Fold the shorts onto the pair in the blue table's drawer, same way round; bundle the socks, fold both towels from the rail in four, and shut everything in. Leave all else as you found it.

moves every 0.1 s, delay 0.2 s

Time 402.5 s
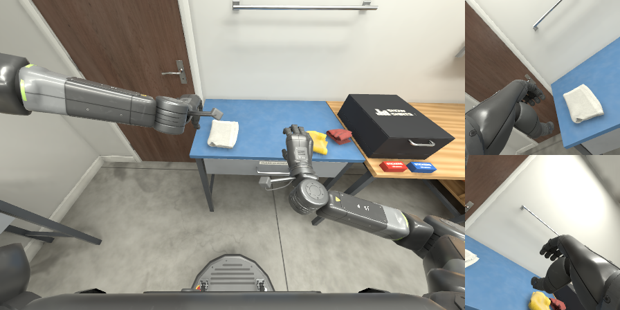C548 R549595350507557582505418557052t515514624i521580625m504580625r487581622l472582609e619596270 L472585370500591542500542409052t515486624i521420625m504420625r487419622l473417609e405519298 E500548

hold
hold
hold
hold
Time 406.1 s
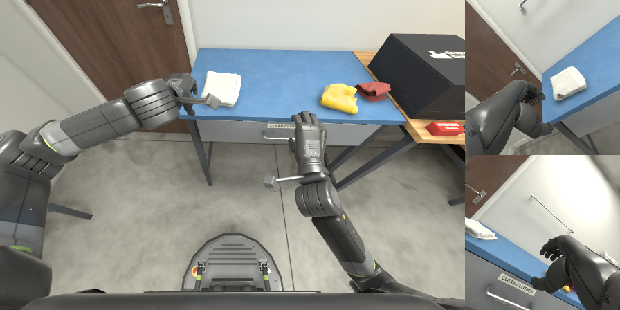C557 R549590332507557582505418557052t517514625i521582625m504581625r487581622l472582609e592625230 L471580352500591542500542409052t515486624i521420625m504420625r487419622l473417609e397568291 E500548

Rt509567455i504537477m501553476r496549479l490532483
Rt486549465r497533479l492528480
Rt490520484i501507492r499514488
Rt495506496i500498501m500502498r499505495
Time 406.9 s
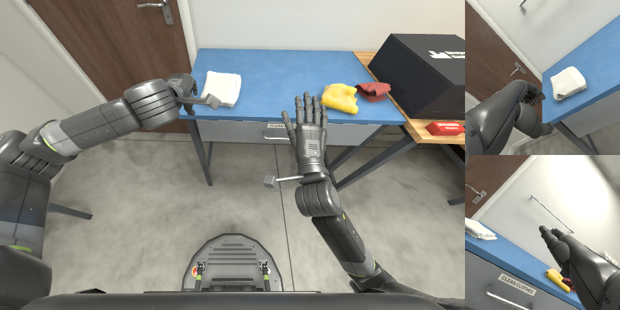C557 R549590332507557582505418557026t561600576i526635604m504648607r482641601l461621587e592625231 L471580352500591542500542409052t515486624i521420625m504420625r487419622l473417609e397568291 E500548

Rt503497501i500483495m500475494r502464492l504467497
Rt501499500i500493497m500490497l502482495
Ri500497498m500494497l501492498
Rl501495498
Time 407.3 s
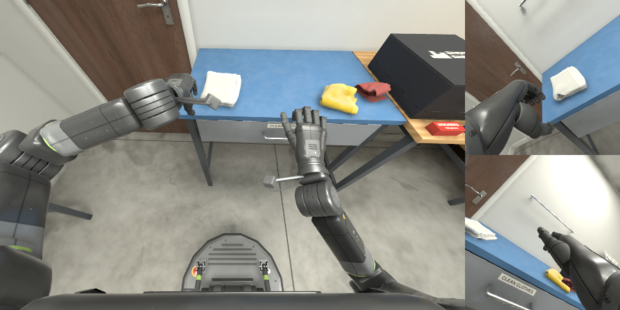C557 R549590332507557582505418557000t563597579i523585608m505592615r486588610l467582597e592625231 L471580352500591542500542409052t515486624i521420625m504420625r487419622l473417609e397568291 E500548

R503508503503497500500i500499499l501497498
R506520508507493500500t500500501
R508527510510491501500
R508528510511490501500
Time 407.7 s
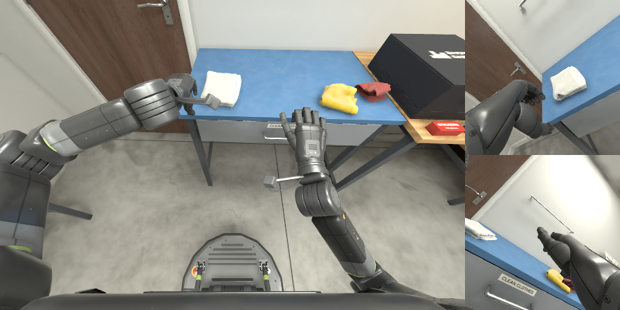C557 R549592332505556583504417556000t564596579i523581605m505584611r487579606l468569592e593625229 L472580352500591542500542409052t515486624i521420625m504420625r487419622l473417609e397568291 E500548

R506527510510490501500
R505523510509491501500
R505522509508491500500
R505524508507491500500
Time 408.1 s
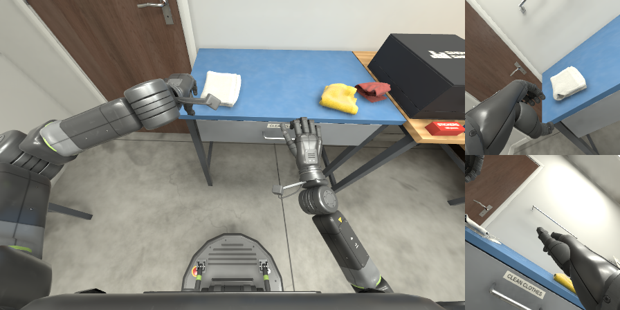C557 R552603337493543590498410543000t564596580i523580605m505584611r487579606l468569591e591625216 L471580352500591542500542409052t515486624i521420625m504420625r487419622l473417609e397568291 E500548

R504525508506492500500e428511507
R503525511506494501500e466505516
R505529517e490503520
R506533521e499502523
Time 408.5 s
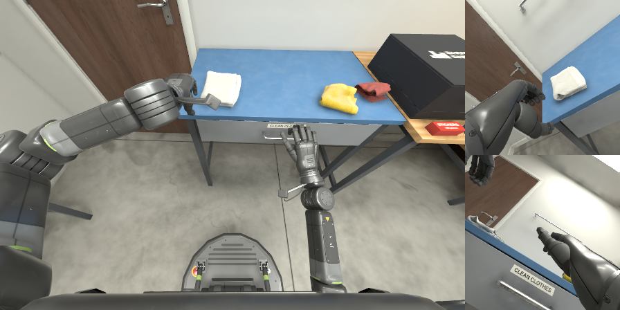C557 R554613341482534592494406533000t564596580i523580605m505584611r487579606l468569591e561631214 L472580352500591542500542409052t515486624i521420625m504420625r487419622l473417609e397568291 E500548

R506533522e502502525
R504526517e501502520
R502512508e500501510
hold
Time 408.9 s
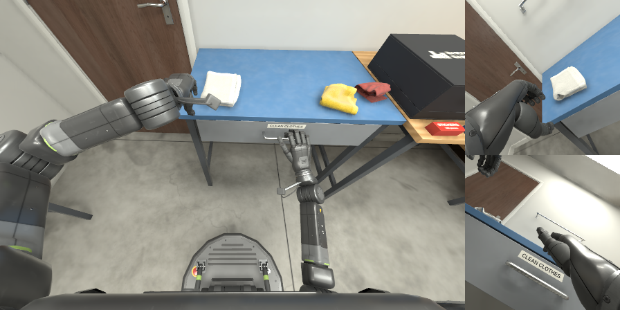C557 R556627350479531593494405530000t564596580i523580605m505584611r487579606l468569591e558632223 L472580352500591542500542409052t515486624i521420625m504420625r487419622l473417609e397568291 E500548

hold
R500499499
R500500504
R501502513e508500513
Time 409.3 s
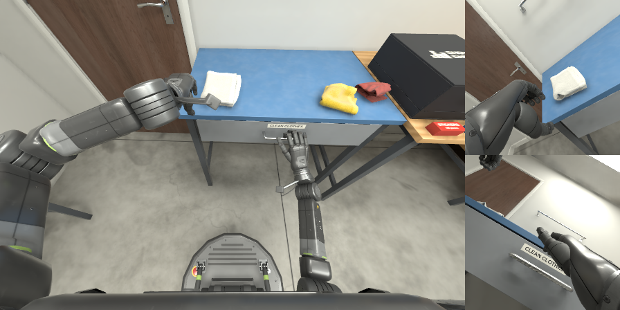C557 R557630352479531593494405530000t564596580i523580605m505584611r487579606l468569591e558632225 L472580352500591542500542409052t515486624i521420625m504420625r487419622l473417609e397568291 E500548

R501503519e510500519
R501504521e505499522
R501504517e500499519
R501503511
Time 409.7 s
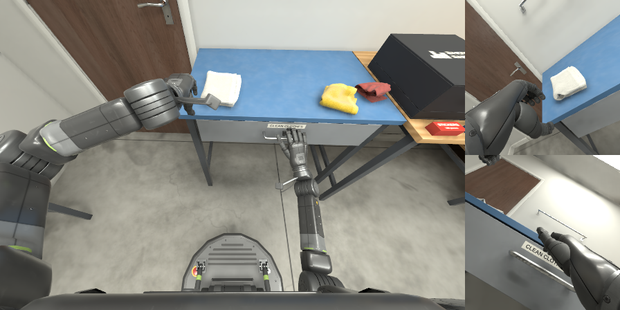C557 R557631357479531593494405530000t564596580i523580605m505584611r487579606l468569591e560632230 L472580352500591542500542409052t515486624i521420625m504420625r487419622l473417609e397568291 E500548

R500503505
R500503504
R500505503
R500507501
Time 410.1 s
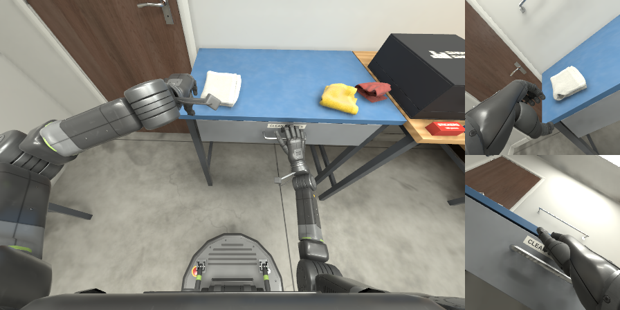C557 R557633362479531593494405530000t564596580i523580605m505584611r487579606l468569591e560632236 L472580352500591542500542409052t515486624i521420625m504420625r487419622l473417609e397568290 E500548

R500509499
R500509499
R501509500
R501509500
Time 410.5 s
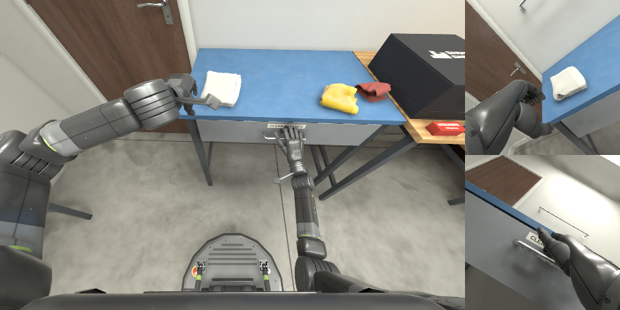C557 R557637363479531593494405530000t564596580i523580605m505584611r487579606l468569591e559632238 L472580352500591542500542409052t515486624i521420625m504420625r487419622l473417609e397568290 E500548

R501507499
hold
hold
hold
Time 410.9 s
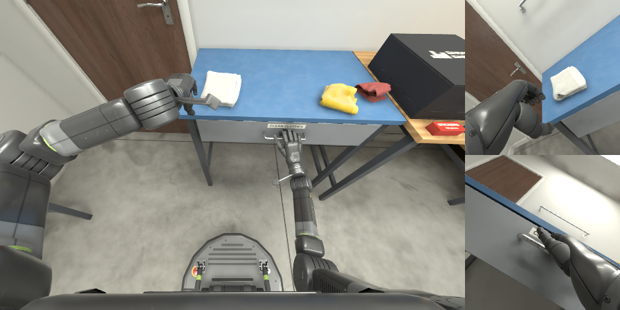C557 R557641363479531593494405530000t564596580i523580605m505584611r487579606l468569591e558632239 L472580352500591542500542409052t515486624i521420625m504420625r487419622l473417609e397568290 E500548

R500503499
R500507498
R500508498
R500508499
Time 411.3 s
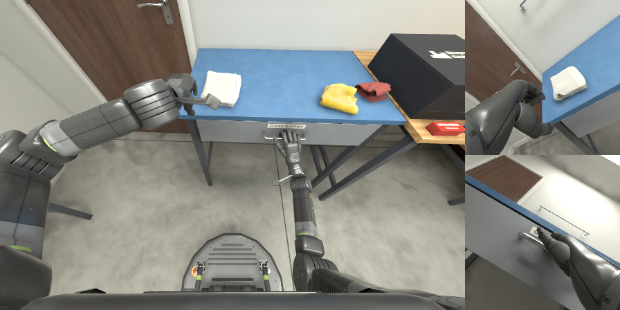C557 R557642363479531593494405530000t564596580i523580605m505584611r487579606l468569591e558632239 L472580352500591542500542409052t515486624i521420625m504420625r487419622l473417609e397568290 E500548

hold
R500503499500500500500
hold
hold
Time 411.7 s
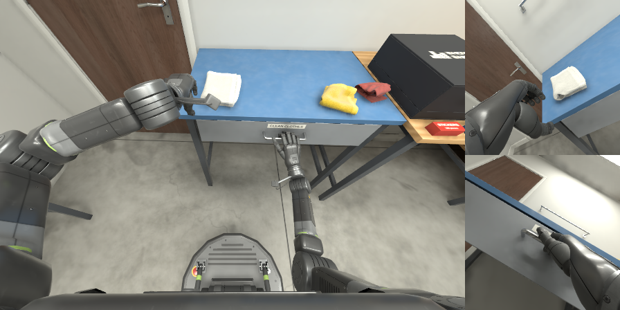C557 R557644363479531593493405530000t564596580i523580605m505584611r487579606l468570591e558632240 L472580352500591542500542409052t515486624i521420625m504420625r487419622l473417609e397568291 E500548

R500502492l500497499
R500502486
R500502481l501496499
R500502478
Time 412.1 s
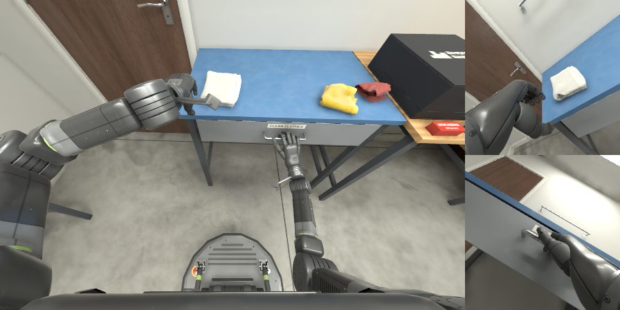C557 R557644362478531592492405530000t564596580i523580605m505584611r487579606l467570591e558632239 L472580352500591542500542409052t515486624i521420625m504420625r487419622l473417609e397568290 E500548

R500502478
R500502478l501496499
R500502472l501496499e500500475
R500502467l501495499e502500468
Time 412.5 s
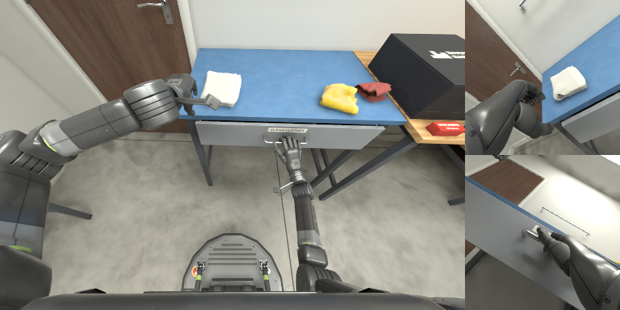C557 R557644356478532592492405531000t564596580i523580605m505584611r487579606l468570591e559632233 L472580351500591542500542409052t515486624i521420625m504420625r487419622l473417609e397568290 E500548

R500503463l502495499e502499466
R499503462e498497466
R499503462e496495467
R499503463e498494468
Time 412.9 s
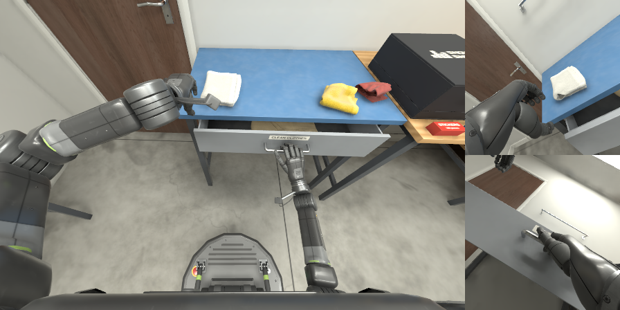C557 R556644344478533592491405531000t564596580i523580605m505584611r487579606l468569591e563632221 L472580351500591542500542409052t515486624i521420625m504420625r487419622l473417609e397568290 E500548

R499503463e502493468
R499503463l501495498e500492469
R499503463e500491469
R499503463e503490470
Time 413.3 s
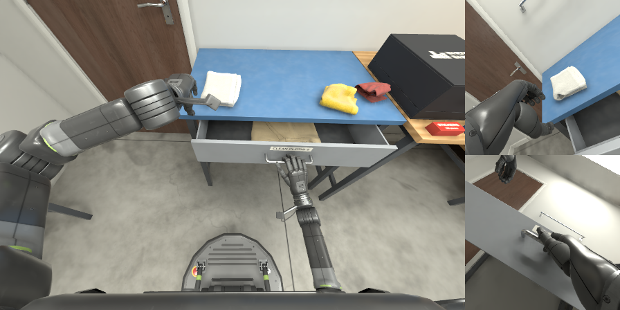C557 R556644331478533592491405531000t564596580i523580605m505584611r487579606l469569591e566630208 L472580352500591542500542409052t515486624i521420625m504420625r487419622l473417609e397568290 E500548

R499503463e505488471
R499503463e506487472 L501498499
R499503463e507486473
R499503463e507485474
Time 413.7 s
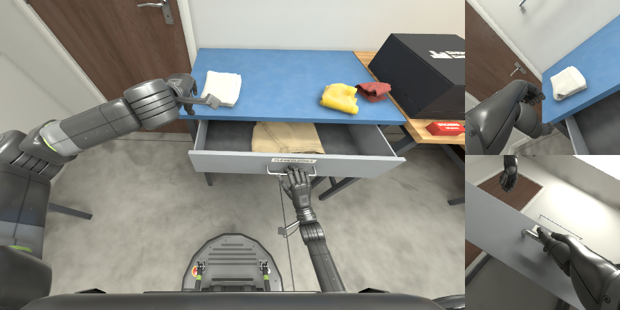C557 R555644318478533592491405531000t564596580i523580605m505584611r487579606l469569591e571625197 L472580352500591542500542409052t515486624i521420625m504420625r487419622l473417609e397568290 E500548

R499503463e505484475
R499503463l500496499
R499503463
R499503463e501484478
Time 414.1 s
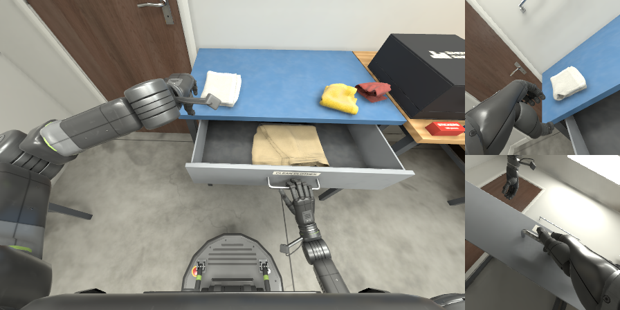C557 R555644305478533592491405531000t564596580i523580605m505584611r487579606l469569591e577619187 L472580352500591542500542409052t515486624i521420625m504420625r487419622l473417609e397568291 E500548

R499503463
R500503463l501496500
R500503463
R499503464
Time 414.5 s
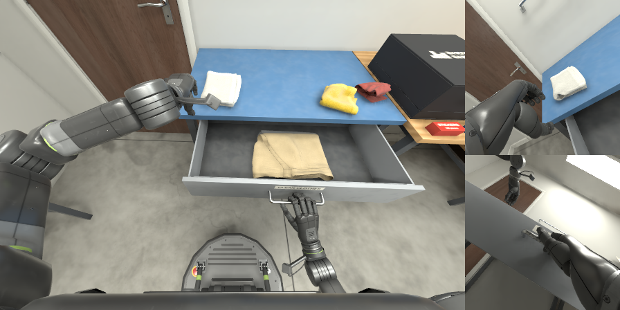C557 R554644291478533592491405531000t564596580i523580605m505584611r487579606l468569591e579612178 L472580352500591542500542409052t515486624i521420625m504420625r487419622l473417609e397568291 E500548

R499503470
R500503477
R500503481
R500503482l501496498
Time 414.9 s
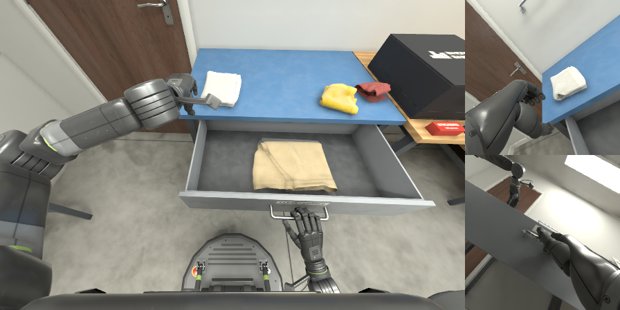C557 R554644280478532592491405531000t564596580i523580605m505584611r487579606l468569591e578605171 L472580352500591542500542409052t515486624i521420625m504420625r487419622l473417609e397568291 E500548

R500503486
hold
Rl501496499
hold
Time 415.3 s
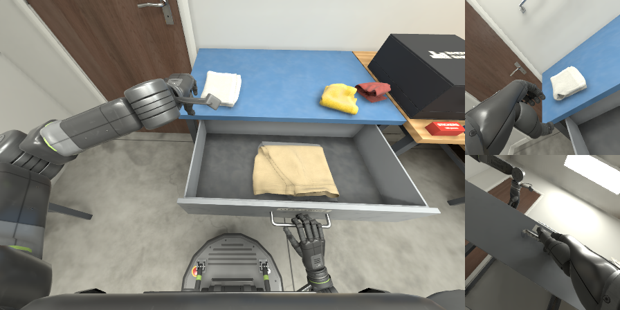C557 R554644276478532592491405531000t564596580i523580605m505584611r487579606l468569591e578602168 L472580352500591542500542409052t515486624i521420625m504420625r487419622l473417609e397568291 E500548

hold
R501500499
R501496503
R500490503
R500485501l500499500
R500482500l499502501
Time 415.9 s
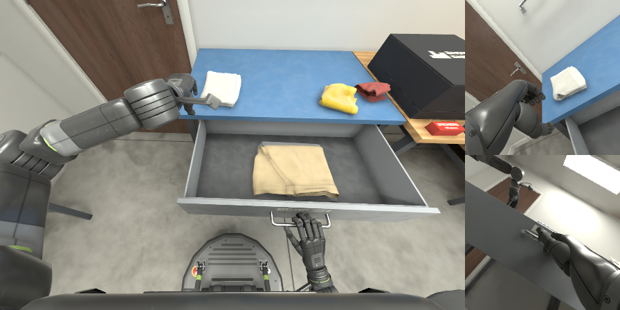C557 R554643277478532592492405531000t564596580i523580605m505584611r487579606l469565590e578602168 L472580352500591542500542409052t515486624i521420625m504420625r487419622l473417609e397568291 E500548

R500482500l499503501
R500483501l499503501
R500482500
R500477497
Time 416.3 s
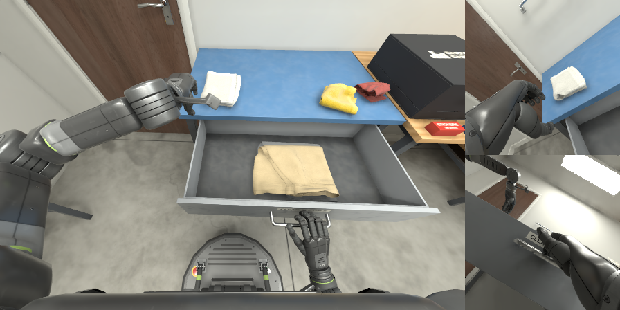C557 R554636277479531593493405530000t564596580i523580605m505584611r487579606l469567591e578599166 L472580352500591542500542409052t515486624i521420625m504420625r487419622l473417609e397568291 E500548

R500473494
R500471492
R502471493
R513472498500499500500
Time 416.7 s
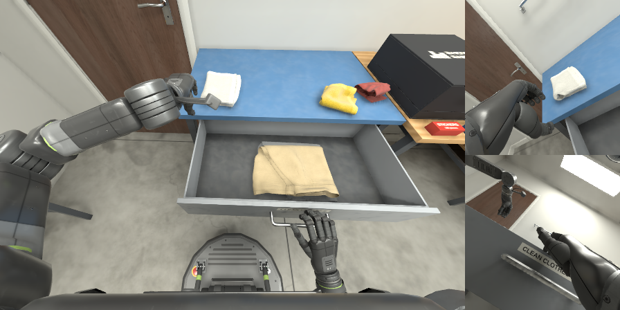C557 R554626275479531593493405530000t564596580i523580605m505584611r487579606l468568591e578593162 L472580352500591542500542409052t515486624i521420625m504420625r487419622l473417609e397568291 E500548

R525474503500498500500
R532475506501497500500
R532476506
R531476506500498500500
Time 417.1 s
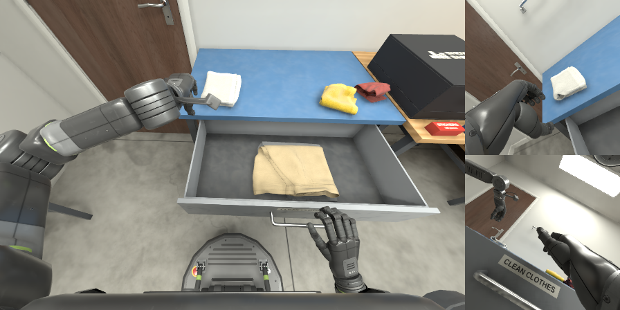C557 R561614275477531592492405530000t564596580i523580605m505584611r487579606l468568591e583585159 L472580352500591542500542409052t515486624i521420625m504420625r487419622l473417609e397568291 E500548

R531476506500498500500
R532475506500498500500
R532475506500499500500e506490501
R532475506501499500500e499497498
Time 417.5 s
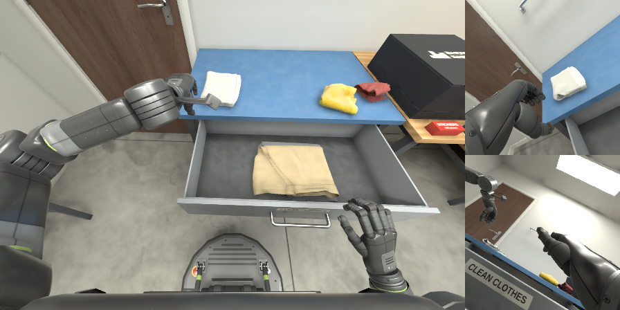C557 R574604277473531591491405530000t564596580i523580605m505584611r487579606l468568591e594577160 L472580352500591542500542409052t515486624i521420625m504420625r487419622l473417609e397568291 E500548

R529477507500498500500e499503500
R522481518497498499500e506510507
R515486530495498498500e516516516
R510488536494498498500e523517523
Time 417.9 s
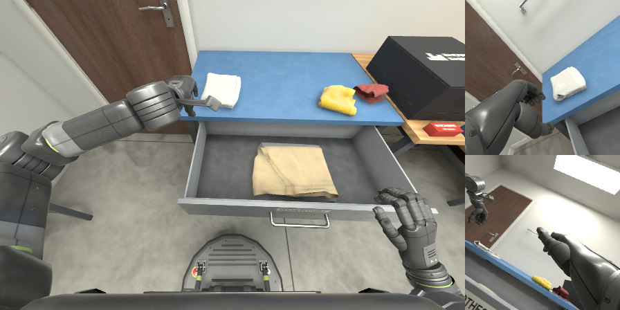C556 R587595281470532590490405530000t564596580i523580605m505584611r487579606l468568591e596575161 L472581352500591542500542409052t515486624i521420625m504420625r487419622l473417609e397568291 E500548

R510488537494498497500e530510526
R510488536494498497500e535501528
R510488536494497497500
R509489537493497497500
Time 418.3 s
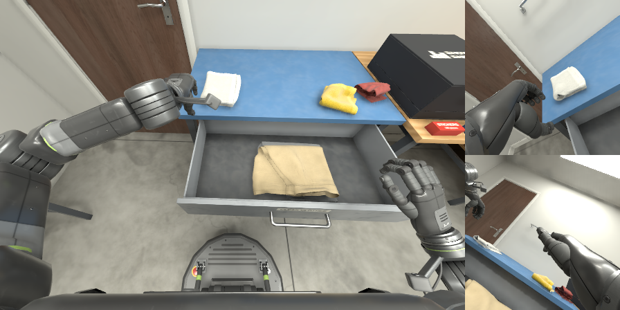C557 R592590293468540586486408537000t564596580i523580605m505584611r487579606l468568591e606580169 L472580352500591542500542409052t515486624i521420625m504420625r487419622l473417609e397568291 E500548

R506489536493498497500
R491490534491499497500
R474491532490500496500
R464491531489501494500
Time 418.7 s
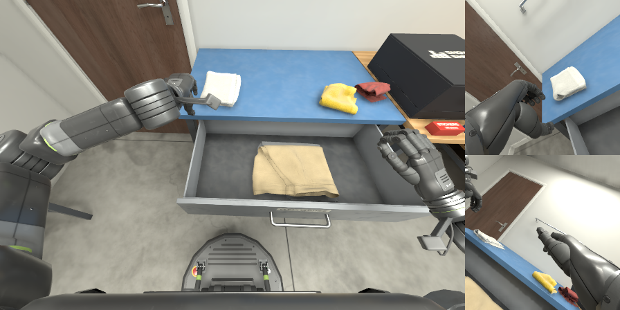C557 R595585310466551579480414547000t564596580i523580605m505584611r487579606l468568591e622574183 L471580352500591542500542409052t515486624i521420625m504420625r487419622l473417609e397568291 E500548

R463491531488501494500
R464492531488500495500
R464492531489500495500
R464492530489500495500
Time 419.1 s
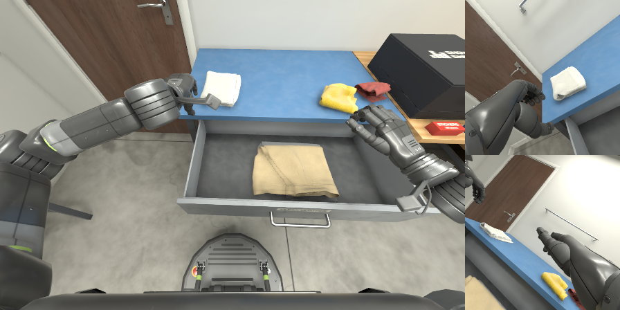C557 R581582323471566569475425561000t564596580i523580605m505584611r487579606l468568591e634567202 L472580352500591542500542409052t515486624i521420625m504420625r487419622l473417609e397568291 E500548

R466492528489500495500
R479495517493500496500
R492497505
hold
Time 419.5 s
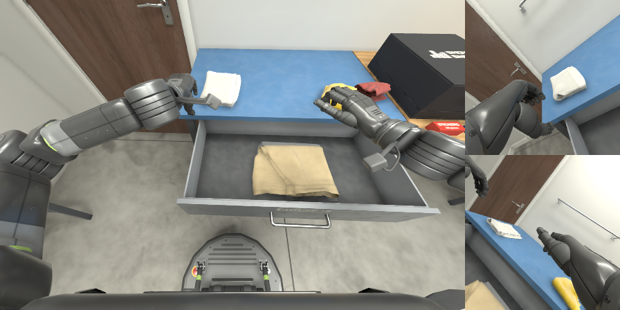C557 R567580335475578557469438572000t564596580i523580605m505584611r487579606l468568591e640553230 L472580352500591542500542409052t515486624i521420625m504420625r487419622l473417609e397568291 E500548

hold
hold
hold
Rt503497501i500501502
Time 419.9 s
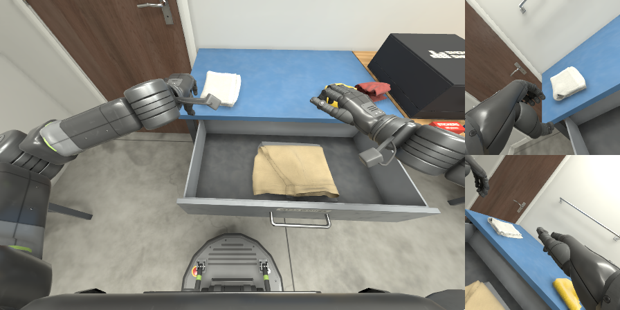C557 R567580336476579557469438572000t564596580i523580605m505584611r487579606l468568591e640551234 L471580352500591542500542409052t515486624i521420625m504420625r487419622l473417609e397568291 E500548

Rt511480514i499506512m500503504r500501502
Rt506447533i498517518m500509509r500507508l501505506
Rt478420541i498523514m500515511r501518513l502518514
Rt444415528i499515506m500514508r501520512l502533509
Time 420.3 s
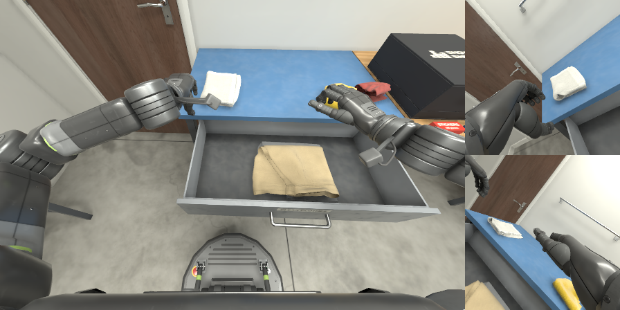C557 R567580336476579557469438572000t572584588i523585614m505586614r487580607l468569592e640551234 L471580352500591542500542409052t515486624i521420625m504420625r487419622l473417609e397568291 E500548

Rt448442511i499504502r501516507l503528503
Rt471472499i500499501m500506502l502515498
Rt493489497i500501500m500504501r500505501
Rt495496498r500503500
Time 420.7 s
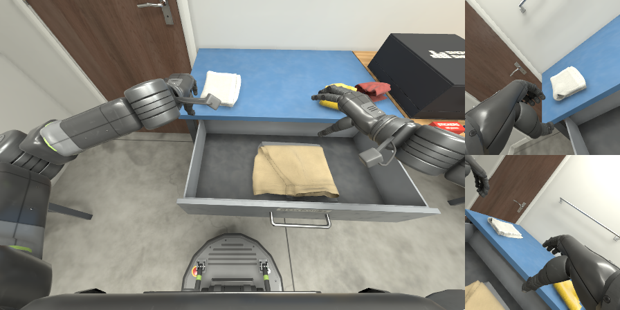C557 R567580336476579557469438572094t523494625i521604624m504603624r488603622l471603602e640551234 L472580352500591542500542409052t515486624i521420625m504420625r487419622l473417609e397568291 E500548

hold
Rt496499500
L503501505499500499500t500505500i500495500m500495500r500495500l500495500
L510506519496501498500l500497500
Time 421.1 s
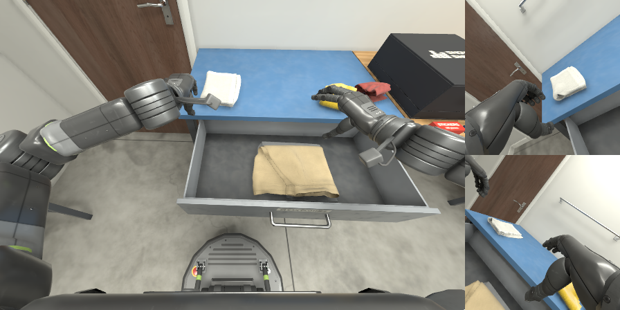C557 R567580336476579557469438572096t516488623i521605624m504606625r487606622l472604602e640551234 L472580352500591542500542409052t515486624i521420625m504420625r487419622l473417609e397568291 E500548

L516510529493502498500
L518511533493502498500t500502500l500499500
L518510533493502497500r500499500l500498500
L517510532493502497500
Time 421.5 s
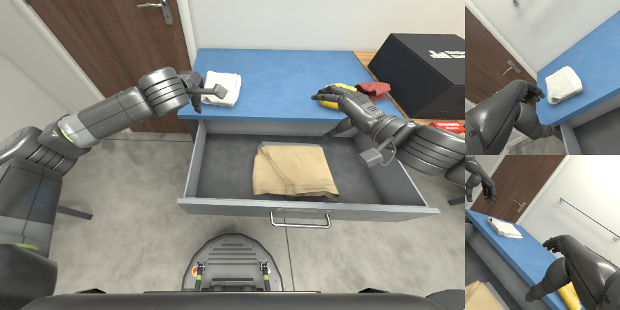C557 R567580336476579557469438572096t515487623i521605624m504606625r487606622l472604602e640551234 L476583359502593537500537407061t515491624i521415625m504415625r487415622l472414609e401569294 E500548

L517510532493502497500e524497514
L518510533493502497500e526496513
L515508527495502497500e523497510
L507503513498501498500
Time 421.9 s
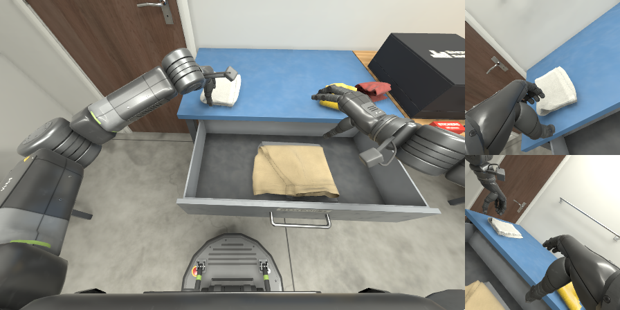C557 R567580335476579557469438572096t515487623i521605624m504606625r487606622l472604602e640551233 L485589374507597524498524403062t515492624i521415625m504415625r487414622l472412609e412568300 E500548

hold
hold
hold
hold
